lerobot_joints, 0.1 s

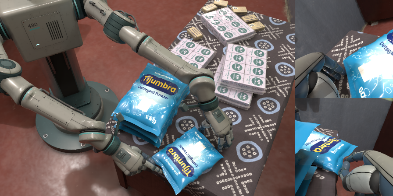R joints 95 -3 58 42 -49 -24 36, 725 151 -7, 1 50 -87, 96 23 14, 0, tips 33 78 95, 27 110 116, 5 29 74, -8 26 68, -19 29 64. L joints 105 0 -48 42 -123 47 143, 764 382 16, 5 -8 -100, -96 -28 -3, 67, tips 11 -5 121, 20 -87 123, 4 -88 123, -12 -88 119, -28 -89 104. Torso joints 458. Camera 1057 4 822, -55 26 -79, 44 90 -1
{"right_j1.pos": 95.1, "right_j2.pos": -3.0, "right_j3.pos": 58.0, "right_j4.pos": 42.2, "right_j5.pos": -49.4, "right_j6.pos": -23.9, "right_j7.pos": 35.6, "right_grip.pos": 0, "right_thumb_x.pos": 32.9, "right_thumb_y.pos": 77.7, "right_thumb_z.pos": 94.5, "right_index_x.pos": 27.4, "right_index_y.pos": 110.5, "right_index_z.pos": 115.6, "right_middle_x.pos": 5.1, "right_middle_y.pos": 28.8, "right_middle_z.pos": 74.0, "right_ring_x.pos": -8.1, "right_ring_y.pos": 26.4, "right_ring_z.pos": 67.9, "right_little_x.pos": -19.1, "right_little_y.pos": 28.7, "right_little_z.pos": 64.4, "left_j1.pos": 104.9, "left_j2.pos": -0.1, "left_j3.pos": -48.2, "left_j4.pos": 42.5, "left_j5.pos": -123.5, "left_j6.pos": 47.4, "left_j7.pos": 142.8, "left_grip.pos": 72, "left_thumb_x.pos": 10.7, "left_thumb_y.pos": -5.5, "left_thumb_z.pos": 121.5, "left_index_x.pos": 20.4, "left_index_y.pos": -87.3, "left_index_z.pos": 122.8, "left_middle_x.pos": 4.1, "left_middle_y.pos": -87.6, "left_middle_z.pos": 122.8, "left_ring_x.pos": -12.1, "left_ring_y.pos": -87.6, "left_ring_z.pos": 119.5, "left_little_x.pos": -27.6, "left_little_y.pos": -89.1, "left_little_z.pos": 104.2, "t1.pos": 458.1}

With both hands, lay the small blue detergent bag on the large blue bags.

{"right_j1.pos": 94.5, "right_j2.pos": -5.5, "right_j3.pos": 57.9, "right_j4.pos": 39.7, "right_j5.pos": -49.0, "right_j6.pos": -24.5, "right_j7.pos": 36.0, "right_grip.pos": 0, "right_thumb_x.pos": 32.9, "right_thumb_y.pos": 77.7, "right_thumb_z.pos": 94.5, "right_index_x.pos": 29.2, "right_index_y.pos": 111.1, "right_index_z.pos": 115.3, "right_middle_x.pos": 5.1, "right_middle_y.pos": 28.8, "right_middle_z.pos": 73.9, "right_ring_x.pos": -8.4, "right_ring_y.pos": 26.4, "right_ring_z.pos": 68.1, "right_little_x.pos": -18.1, "right_little_y.pos": 28.9, "right_little_z.pos": 64.5, "left_j1.pos": 105.0, "left_j2.pos": -1.9, "left_j3.pos": -48.3, "left_j4.pos": 43.6, "left_j5.pos": -122.9, "left_j6.pos": 46.6, "left_j7.pos": 143.8, "left_grip.pos": 69, "left_thumb_x.pos": 15.2, "left_thumb_y.pos": -6.5, "left_thumb_z.pos": 121.7, "left_index_x.pos": 21.2, "left_index_y.pos": -85.4, "left_index_z.pos": 122.7, "left_middle_x.pos": 4.0, "left_middle_y.pos": -86.7, "left_middle_z.pos": 122.2, "left_ring_x.pos": -12.2, "left_ring_y.pos": -85.7, "left_ring_z.pos": 119.5, "left_little_x.pos": -27.7, "left_little_y.pos": -86.3, "left_little_z.pos": 105.0, "t1.pos": 458.1}
